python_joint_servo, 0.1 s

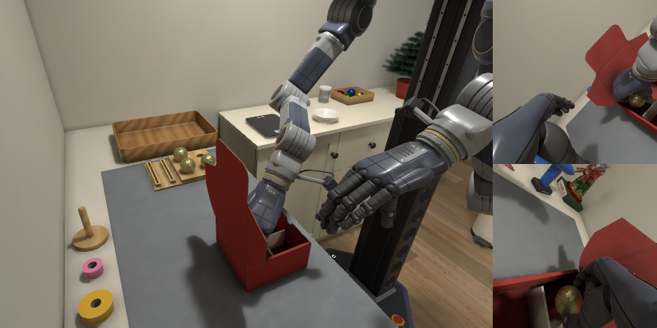R joints -9 44 -56 61 7 -51 18, 572 117 73, 26 -13 -96, 73 67 10, 27, tips 14 16 124, 15 73 125, 7 44 67, -10 42 59, -22 40 54. L joints 60 25 -43 117 35 -83 -16, 489 279 245, 25 0 -97, -93 26 -25, 96, tips 15 12 123, 21 -106 124, 4 -106 125, -13 -107 122, -28 -104 102. Torso joints 680. Base. Camera 812 503 545, -42 -75 -51, -88 48 3
right.servo_j([-0.149, 0.763, -0.982, 1.058, 0.130, -0.887, 0.316])
right.gripper.move(0.027)
right.move_thumb(0.014, 0.016, 0.124)
right.move_index(0.015, 0.073, 0.125)
right.move_middle(0.007, 0.044, 0.067)
right.move_ring(-0.010, 0.042, 0.059)
right.move_little(-0.022, 0.040, 0.054)
left.servo_j([1.050, 0.436, -0.743, 2.035, 0.618, -1.446, -0.281])
left.gripper.move(0.096)
left.move_thumb(0.015, 0.012, 0.123)
left.move_index(0.021, -0.106, 0.124)
left.move_middle(0.004, -0.106, 0.125)
left.move_ring(-0.013, -0.107, 0.122)
left.move_little(-0.028, -0.104, 0.102)
torso.move(0.680)
base.move(0.000, 0.000, 0.000)

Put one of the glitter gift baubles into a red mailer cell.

right.servo_j([-0.162, 0.752, -0.981, 1.010, 0.114, -0.835, 0.327])
right.gripper.move(0.012)
right.move_thumb(0.014, 0.022, 0.123)
right.move_index(0.016, 0.068, 0.125)
right.move_middle(0.006, 0.044, 0.067)
right.move_little(-0.021, 0.040, 0.054)
